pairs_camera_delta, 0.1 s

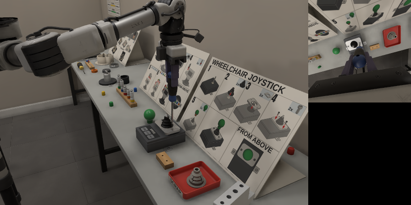R 58 -70 839, 4 90 44, 34 40 -85, 31. Base. Camera 541, -4 -90 -43

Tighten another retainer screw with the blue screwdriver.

position x=+0 y=+5 z=+2 grip=-9 | base forward=+0 left=+0 turn_left=+0.0
